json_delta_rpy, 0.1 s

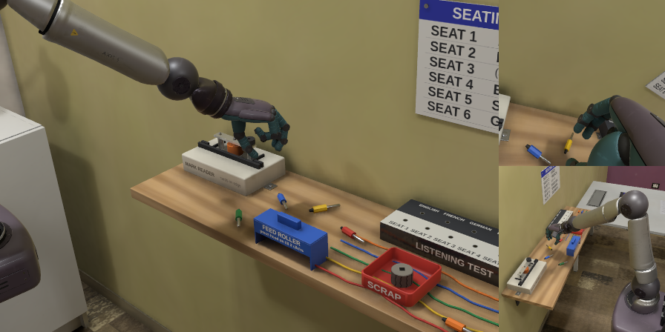R 598 -166 144, 21 -8 -97, 92 -33 23, 33, tips 15 23 124, 24 70 125, 6 71 125, -10 41 66, -21 39 59. Base. Camera -115 -1101 701, 52 72 -45, 79 -61 -8

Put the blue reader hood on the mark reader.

{"arm": {"position": {"x": -4.6, "y": -9.3, "z": -0.3}, "rotation": {"roll": 0.1, "pitch": 0.6, "yaw": 1.9}}}
